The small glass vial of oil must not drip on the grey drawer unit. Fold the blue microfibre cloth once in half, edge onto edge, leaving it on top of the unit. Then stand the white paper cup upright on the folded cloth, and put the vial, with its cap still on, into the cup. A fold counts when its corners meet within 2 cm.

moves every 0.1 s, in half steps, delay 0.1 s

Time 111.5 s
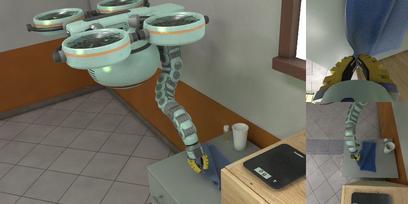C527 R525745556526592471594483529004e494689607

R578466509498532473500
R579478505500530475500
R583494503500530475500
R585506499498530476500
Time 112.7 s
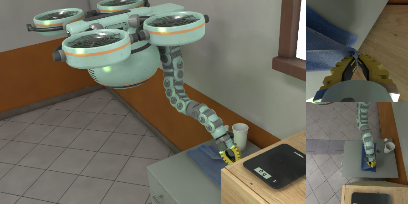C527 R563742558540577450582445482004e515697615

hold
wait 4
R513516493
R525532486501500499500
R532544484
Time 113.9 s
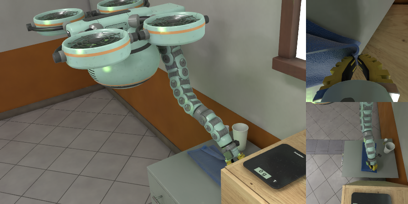C527 R569754555541577450582445482004e527696610

hold
hold
hold
hold
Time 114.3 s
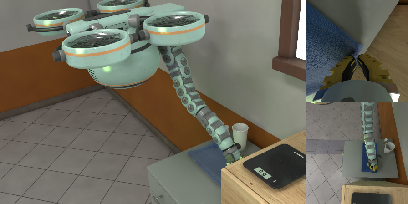C527 R570756554541577450582445482004e528696610

hold
hold
R500500500500500500517
hold
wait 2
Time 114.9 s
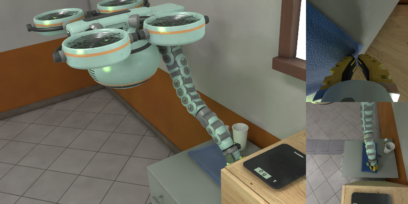C527 R570756554541577450582445482005e528696610

hold
hold
hold
hold
R501474504500500500540
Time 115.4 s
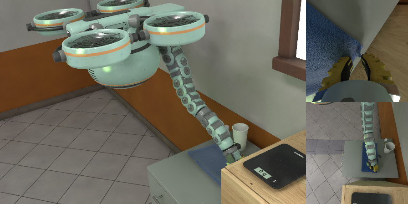C527 R570756554541577450582445482023e528696610

R502450513500498500540
R503446523496488504540
R505456530494478509540
R507464535492470511540
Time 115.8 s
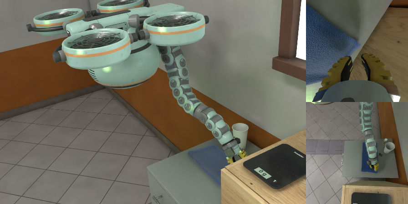C527 R570747558541577451584447487030e522696613

R507468541493464513540
R508474547493464513540
R509472545492464511535
R509476548492464514500
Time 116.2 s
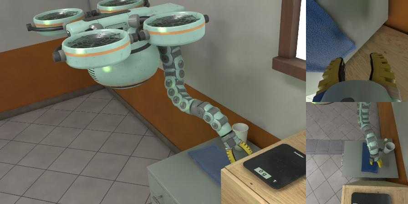C527 R572741566546578457588454510064e517695616

R509476548492464514500
R512474548492462511500
R509478548492464511500
R508478549490464513500
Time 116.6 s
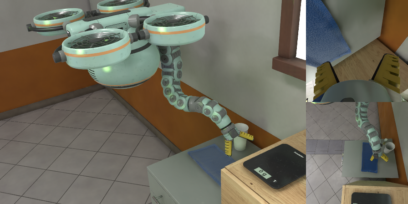C527 R574735576549580464586463535087e513693617

R508480549492464514500
R510480549493464513500
R510480549493464513500
R509482551493464513500
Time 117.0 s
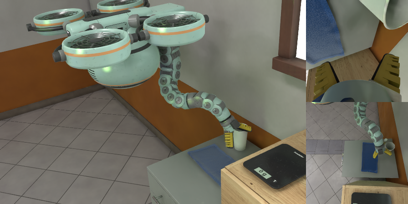C527 R575731585550582471579472555087e512691617

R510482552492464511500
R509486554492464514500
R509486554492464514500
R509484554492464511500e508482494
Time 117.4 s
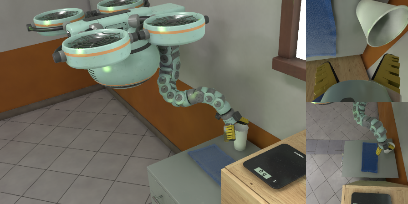C527 R577728597548585479562484577087e513688618

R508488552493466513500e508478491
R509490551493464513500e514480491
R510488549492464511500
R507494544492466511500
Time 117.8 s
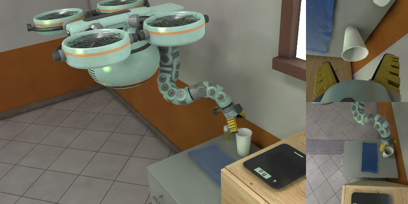C527 R579725607545588486541493591087e515684617

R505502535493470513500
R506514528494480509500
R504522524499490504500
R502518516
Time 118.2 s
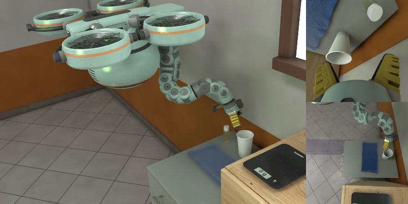C527 R580726614541591489524500597087e518684618

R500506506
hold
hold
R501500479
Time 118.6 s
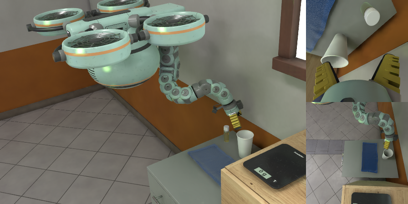C527 R580728616541591490524500597087e518685618

R502500455499500499500
R504500433
R502500426
R504498436500498500500
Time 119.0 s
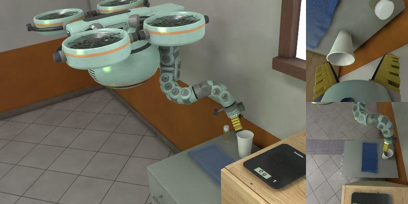C527 R580728606541591490524500597087e518683613

R505498452
R503500475
hold
R499500499
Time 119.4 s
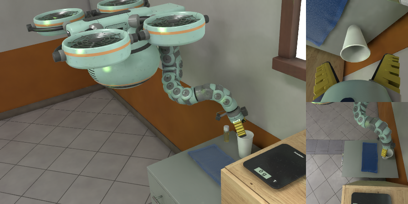C527 R581727598541591491523500597087e520682611

hold
R499502499
R501518499
R506534497500502500500
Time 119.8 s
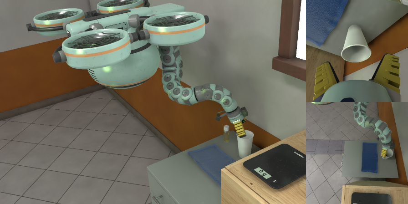C527 R581729597541590490523500597087e520683611

R508540497
R510532498
R506520500
hold
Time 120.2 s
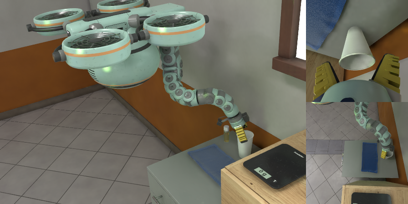C527 R583735597541591490524500597087e522686612

hold
R500500500
R500500500500500500474
hold
R500500500
hold
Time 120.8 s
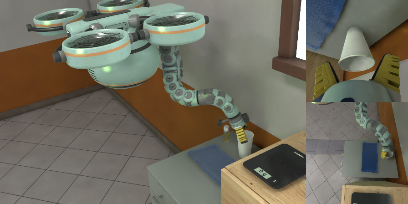C527 R583736597541591490523500597087e522686612

hold
hold
hold
hold
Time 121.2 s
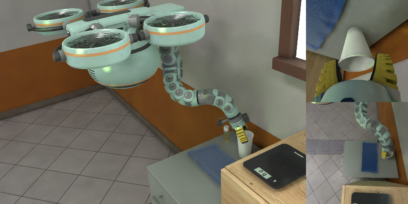C527 R583736597541591490523500597067e522686612

hold
hold
R500496500500500500494
R496478499
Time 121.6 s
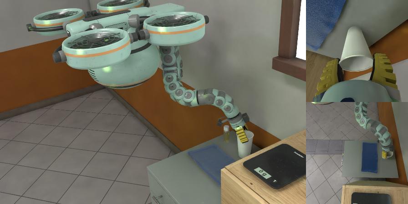C527 R583735597541591490523500597065e522686612

R486458494
R462452485
R433460474
R411476468
